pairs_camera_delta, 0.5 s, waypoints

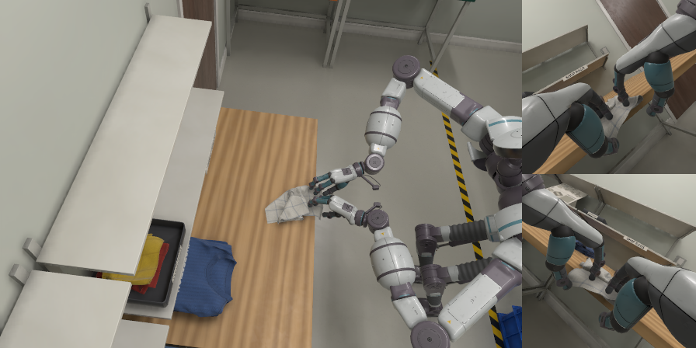R 265 77 1712, -62 57 54, -75 -21 -63, 52, tips 22 27 153, 29 90 155, 6 109 154. L 255 152 1657, -57 25 78, 69 65 30, 52, tips 21 -27 153, 30 -90 155, 6 -110 155. Base. Camera 2194, 7 -58 -81

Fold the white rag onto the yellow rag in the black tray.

R: position x=-5 y=+0 z=-3 rotation rx=+0.0 ry=+0.1 rz=-0.1 grip=-11 thumb thumb_x=+0 thumb_y=+7 thumb_z=+0 index index_x=+0 index_y=-11 index_z=-1 middle middle_x=+0 middle_y=+0 middle_z=+0 | L: position x=-4 y=-3 z=-1 rotation rx=-0.1 ry=+0.1 rz=+0.0 grip=-11 thumb thumb_x=+0 thumb_y=-5 thumb_z=+0 index index_x=+0 index_y=+9 index_z=-1 middle middle_x=+0 middle_y=+0 middle_z=+0
